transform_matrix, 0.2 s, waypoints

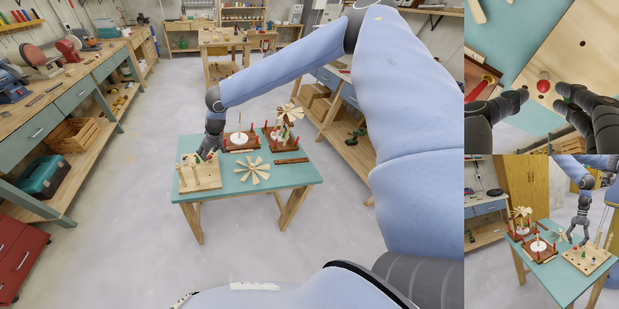R 747 -18 101, 33 14 -93, -53 84 -6, 38, tips 0 -31 177, 15 30 178, -15 29 178. Base. Camera 137 -20 698, 69 -13 -71, -19 -98 0
matrix: -0.779 -0.534 0.329 0.747 -0.518 0.843 0.141 -0.018 -0.353 -0.061 -0.934 0.101; gripper: 0.038; thumb: 0.000 -0.031 0.177; index: 0.015 0.030 0.178; middle: -0.015 0.029 0.178
base: 0.000 0.000 0.000

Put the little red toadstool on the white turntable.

matrix: -0.779 -0.533 0.329 0.746 -0.518 0.844 0.141 -0.018 -0.353 -0.060 -0.934 0.082; gripper: 0.035; thumb: 0.000 -0.028 0.177; index: 0.015 0.027 0.178; middle: -0.015 0.026 0.178
